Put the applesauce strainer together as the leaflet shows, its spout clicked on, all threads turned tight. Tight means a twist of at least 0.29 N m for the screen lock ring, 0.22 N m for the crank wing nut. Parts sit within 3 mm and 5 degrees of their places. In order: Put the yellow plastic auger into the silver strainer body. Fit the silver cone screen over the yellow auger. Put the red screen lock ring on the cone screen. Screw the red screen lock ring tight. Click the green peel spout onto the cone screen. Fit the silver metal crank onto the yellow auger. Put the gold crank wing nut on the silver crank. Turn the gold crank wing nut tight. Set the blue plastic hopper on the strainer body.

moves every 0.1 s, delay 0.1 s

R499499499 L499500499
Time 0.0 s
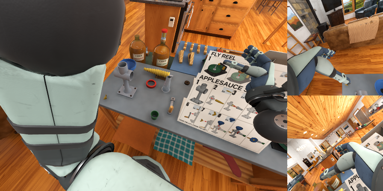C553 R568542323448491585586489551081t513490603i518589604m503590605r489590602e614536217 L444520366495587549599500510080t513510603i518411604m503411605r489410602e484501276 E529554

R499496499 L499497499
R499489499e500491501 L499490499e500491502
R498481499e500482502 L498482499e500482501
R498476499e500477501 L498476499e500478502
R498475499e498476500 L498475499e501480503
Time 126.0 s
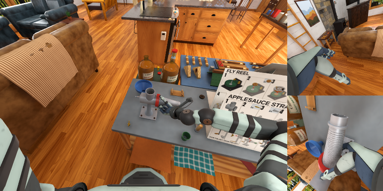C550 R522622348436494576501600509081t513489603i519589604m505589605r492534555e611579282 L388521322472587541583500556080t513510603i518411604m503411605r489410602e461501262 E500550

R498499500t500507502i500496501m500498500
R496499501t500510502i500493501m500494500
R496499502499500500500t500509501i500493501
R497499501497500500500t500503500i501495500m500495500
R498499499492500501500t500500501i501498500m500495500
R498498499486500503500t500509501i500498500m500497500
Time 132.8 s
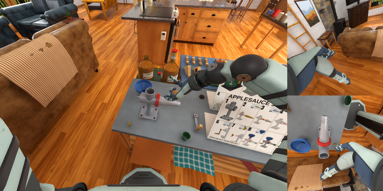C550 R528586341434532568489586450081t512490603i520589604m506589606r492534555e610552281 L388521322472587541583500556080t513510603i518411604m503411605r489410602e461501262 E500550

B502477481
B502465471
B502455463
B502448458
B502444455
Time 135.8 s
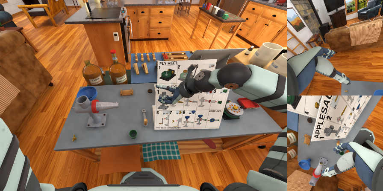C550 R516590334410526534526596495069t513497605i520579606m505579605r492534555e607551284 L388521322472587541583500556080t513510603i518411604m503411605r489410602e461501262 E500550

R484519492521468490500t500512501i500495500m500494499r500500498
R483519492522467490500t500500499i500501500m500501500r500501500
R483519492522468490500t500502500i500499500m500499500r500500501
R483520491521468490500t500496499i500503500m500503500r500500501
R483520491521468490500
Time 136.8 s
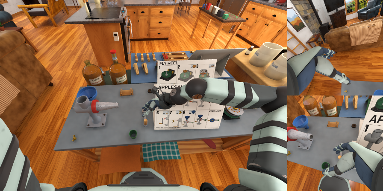C550 R499613323432563461498552586066t513500604i520579606m505578605r492534556e595555297 L388521322472587541583500556080t513510603i518411604m503411605r489410602e461501262 E500550

R482522488521467492500
R483522489521467492500
R484523489522468492500e479506512
R484523489521468492500e478509512
R484523488521468493500
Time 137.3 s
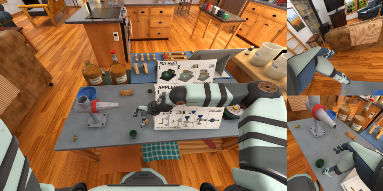C550 R491626318469587461449520584066t513500604i520579606m505579605r492534556e583557304 L388521322472587541583500556080t513510603i518411604m503411605r489410602e461501262 E500550

R485523487521468493500
R486524487520469494500
R487523489519470495500
R490521490517473496500
R494515492513480498500
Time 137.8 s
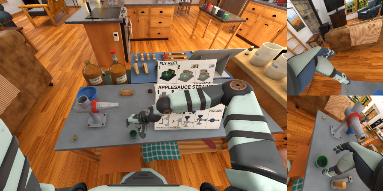C550 R484640312497599487411503545066t513500604i520579606m505579605r492534556e571560309 L388521322472587541583500556080t513510603i518411604m503411605r489410602e461501262 E500550

R497510495508487499500
R499504497
hold
R500500499500500500500
Re502505500
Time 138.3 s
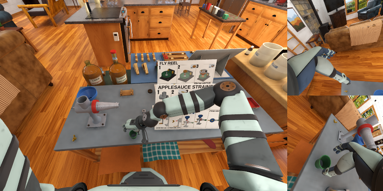C550 R483645311500600500403500526066t513500604i520579606m505579605r492534556e568562310 L388521322472587541583500556080t513510603i518411604m503411605r489410602e461501262 E500550

hold
R501499499
R501499499t500502500m500498500
R502503499t500503500i500497500m500497500
R503509499t500508500m500496500r500500499
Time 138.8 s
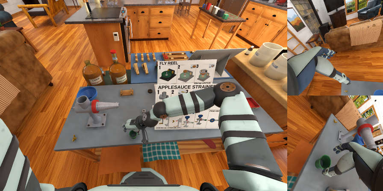C550 R483645311500600500403500526065t513501604i520579606m505578605r492534556e568563310 L388521322472587541583500556080t513510603i518411604m503411605r489410602e461501262 E500550

R503517499t500501500i500501500m500499500r499500500
R503523499i500499500r500500501
R501524499r500500501
R501521499
R500515499
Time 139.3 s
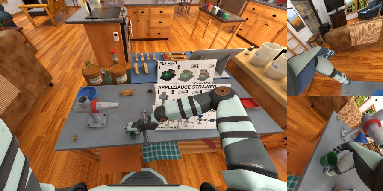C550 R484654311500600500403500526060t513503604i520576606m505576605r492534556e568570311 L388521322472587541583500556080t513510603i518411604m503411605r489410602e461501262 E500550

R500509499
R500504498
hold
R501500499
hold
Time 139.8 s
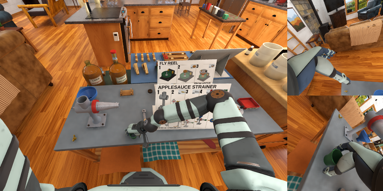C550 R484659311500600500403500526060t513503604i520576606m505576605r492534556e567573311 L388521322472587541583500556080t513510603i518411604m503411605r489410602e461501262 E500550

Rr500500499
hold
Rt500504500i500498500m500496500
R500500499t500505500i500496500m500495500
Rt500505500m500495500r500500501
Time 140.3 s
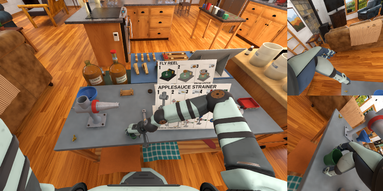C550 R484659311500600500403500526059t513504604i520575606m505575605r492534555e567573311 L388521322472587541583500556080t513510603i518411604m503411605r489410602e461501262 E500550

Rt500505500i500496500m500495500
Rt500504500i500496500m500495500
Rt500504500i500496500m500495500
Rt500504500i500496500m500495500
Rt500504500i500495500m500495500
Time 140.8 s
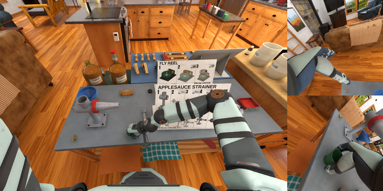C550 R484659311500600500403500526044t513511604i520569606m505567605r492534555e567573311 L388521322472587541583500556080t513510603i518411604m503411605r489410602e461501262 E500550

Rt500504500i500495500m500495500
Rt500504500i500495500m500495500
Rt500504500i500494500m500495500
Rt500504500i500494500m500501500
Rt500499500i500496500m500501500
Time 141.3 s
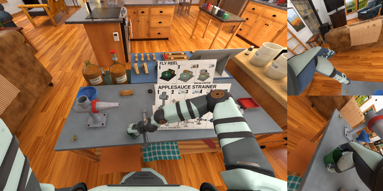C550 R484659311500600500403500526032t513516605i520561606m505560605r492534555e567573311 L388521322472587541583500556080t513510603i518411604m503411605r489410602e461501262 E500550

Rt501513497i499494498m500493498r500500499
Rt502527492i498487496m499486495r500500497
Rt503529491i498486496m499487495
Rt502525492i499488496m500489496r500500498
Rr500500498
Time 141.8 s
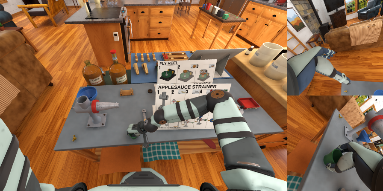C550 R484659311500600500403500526028t513518604i519559605m505558605r492534553e567573311 L388521322472587541583500556080t513510603i518411604m503411605r489410602e461501262 E500550

Rr500500498
Ri498487497r500500498
hold
Rr500500498
hold
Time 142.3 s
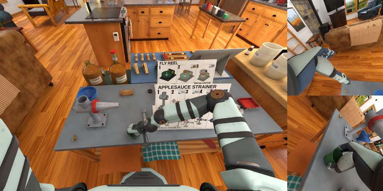C550 R484659311500600500403500526028t513519604i520560605m506558605r492534550e567573311 L388521322472587541583500556080t513510603i518411604m503411605r489410602e461501262 E500550

hold
Rr500501498
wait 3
Rt501524493r500501499
hold
R500496499
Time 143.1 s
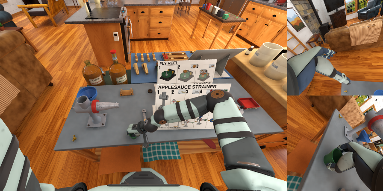C550 R484659311500600500403500526028t513518604i520560605m506558605r491536547e567573311 L388521322472587541583500556080t513510603i518411604m503411605r489410602e461501262 E500550

R500491499
R500485499
R500481499e504490500
R501484499
R501492499
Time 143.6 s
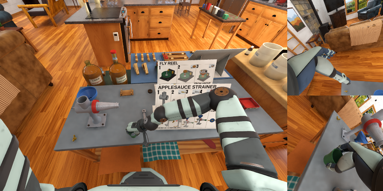C550 R484653311500600500403500526028t513518604i520559605m506558605r491536547e568570311 L388521322472587541583500556080t513510603i518411604m503411605r489410602e461501262 E500550

hold
hold
R500499499
R500498500498502501500
R499496503494505503500
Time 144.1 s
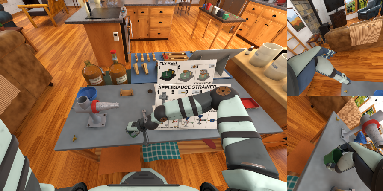C550 R484652311500600499403500526028t513518604i520559605m506558605r491536547e569569310 L388521322472587541583500556080t513510603i518411604m503411605r489410602e461501262 E500550

R498492509489511506500
R498488514482518510500
R497485517477522512500
R497485518476523513500
R497485518476524513500
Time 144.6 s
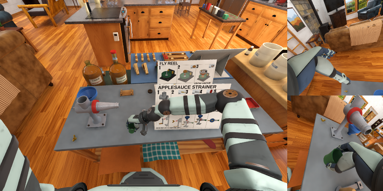C550 R481646317481594472415498553028t513518604i520559605m506558605r491536547e574571309 L388521322472587541583500556080t513510603i518411604m503411605r489410602e461501262 E500550

R497486517476524513500
R497485516476524513500t503526491m499488495e514517493
R497486516476524513500t503529490i499485496m499486495e512519493
R497487516476524513500t503532487i498483495m499485494e510518493
R497486515476524513500t504534486i498482494m500484493e507516494
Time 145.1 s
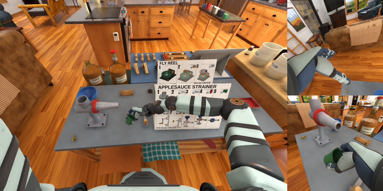C550 R478637326443567452446514583027t513519604i520559605m505558605r491536547e582579305 L388521322472587541583500556080t513510603i518411604m503411605r489410602e461501262 E500550

R497486515476524512500e506516494
R496487514477524512500
R496487514476524513500
R495486513476524513500
R495486513476524513500
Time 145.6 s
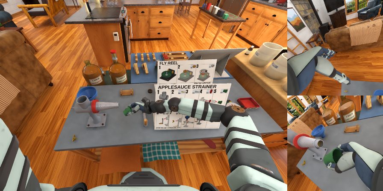C550 R475629335412529463478545587027t513519604i520559605m506558605r491536547e585587302 L388521322472587541583500556080t513510603i518411604m503411605r489410602e461501262 E500550

R495486512476524513500
R495488510480520511500
R496491507486514508500
R498495503492509504500
hold
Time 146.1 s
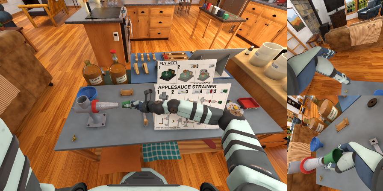C550 R473622341400503491495571571027t513519604i520559605m506558605r491536547e585592301 L388521322472587541583500556080t513510603i518411604m503411605r489410602e461501262 E500550

R500499499
R500499499500500500500
hold
hold
R500500499
hold
R501500499
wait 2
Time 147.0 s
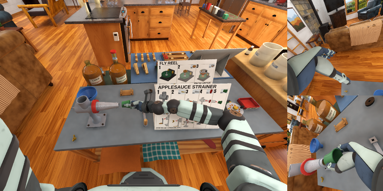C550 R473622342400502493497572570027t513519604i520559605m506558605r491536547e585592301 L388521322472587541583500556080t513510603i518411604m503411605r489410602e461501262 E500550

hold
R494500497
R489500496500499500500
R488500496
R490500497
R492500498e492504502
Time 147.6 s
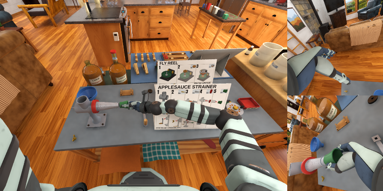C550 R469622340400502492496572569027t513519604i520559605m506558605r491536547e582593302 L388521322472587541583500556080t513510603i518411604m503411605r489410602e461501262 E500550

R492499498e493505501
R492499498
R493500498
R493500498
R492500498
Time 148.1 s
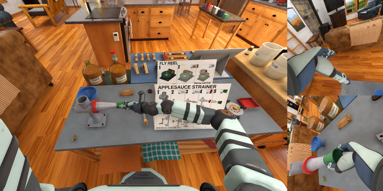C550 R465622340400502492496572569027t513519604i520559605m506558605r491536547e579594303 L388521322472587541583500556080t513510603i518411604m503411605r489410602e461501262 E500550

R490500498
R488500498
R486499497
R485499497
hold
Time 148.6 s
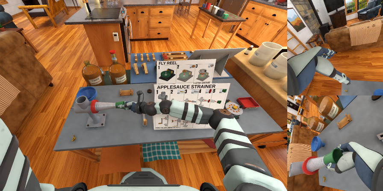C550 R463623341400502492496572570027t513518604i520558605m506557604r492536546e575594304 L388521322471587541583501556080t513510603i518411604m503411605r489410602e459501262 E500550

R488499497
R492499497
R497499498
R501499498
R503499498
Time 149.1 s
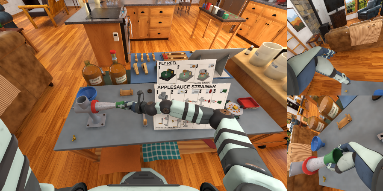C550 R464623340400502492496572569027t513518604i520558605m506557604r492536546e577594303 L387521322472587541583500556080t513510603i518411604m503411605r489410602e460501262 E500550

R503499498
hold
hold
Rt501518495i499491498m499492497
Rt500499500i500499500m500499500
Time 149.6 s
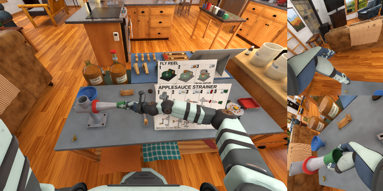C550 R466622340400502492496572569027t513518604i520559605m506558605r492536546e579594303 L388521322472587541583500556080t513510603i518411604m503411605r489410602e461501262 E500550

R503500499i500501500m501500500
Rm500500499
Rt500500499m500500499
Ri500501500m500501500
Rt500496500i500504500m500504500
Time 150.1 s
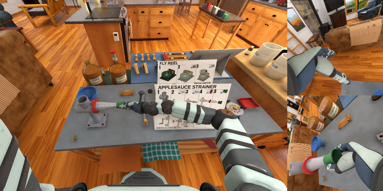C550 R466623340400502492496572569032t513516604i521561605m506560605r492536546e579594303 L388521322472587541583500556080t513510603i518411604m503411605r489410602e461501262 E500550

Rt500492500i499509500m500509500r500499504
Rt500490501i499511500m499511500r500497505
Rt500490500i500511500m499511500r500498506
Rt500492500i500509500m500509500r500499505
Rt500495500i500505500m500506500
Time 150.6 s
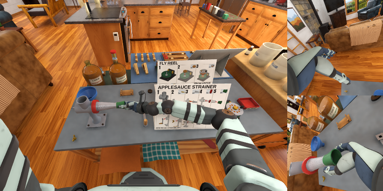C550 R466623340400502492496572569057t513504604i520575605m505573605r492533552e579594303 L388521322472587541583500556080t513510603i518411604m503411605r489410602e461501262 E500550

Ri500501500r500500502
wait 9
R501499499
R502499499
R509499499
R518499500
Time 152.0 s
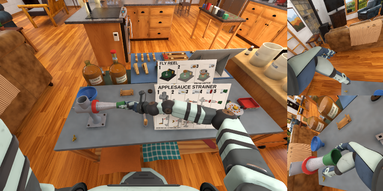C550 R466623340400502492496572569064t513501604i520578605m505578605r492533555e580594302 L388521322472587541583500556080t513510603i518411604m503411605r489410602e461501262 E500550

R525499501
R528498501
R522498501
R511499500
hold
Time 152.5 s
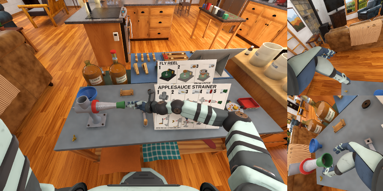C550 R478622341400502492496572569064t513501604i520577605m505578605r492533555e589591299 L388521322472587541583500556080t513510603i518411604m503411605r489410602e461501262 E500550

L499500499
hold
hold
hold
Lr500501500
Li501500500m501500500r500517501
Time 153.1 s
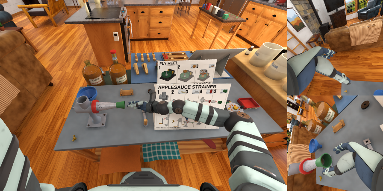C550 R478622341400502492496572569064t513501604i520577605m505578605r492533555e590591298 L388521322472587541583500556080t513510603i518411604m503411605r489410602e461501262 E500550

Li502500500r501544490
Lm502500500r502552464
Lr502535457
hold
hold
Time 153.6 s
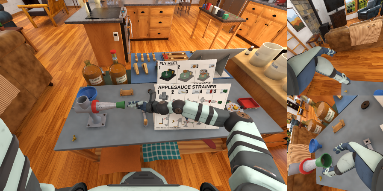C550 R478622341400502492496572569064t513501604i520577605m505578605r492533555e590591298 L388521322472587541583500556080t513510603i520411604m505411605r491467565e461501262 E500550

Lr500500495
L500500500500501500500t500498501i500504501m500502500r500499496
R500498499 L501504506496504498500t500495501i500508501m500505500
R501496499501500499500 L503510513492509497500t500492501i500510501m500508500
R503493500501500498500e501498500 L507521524486516495500t500491501i500510500m500510500
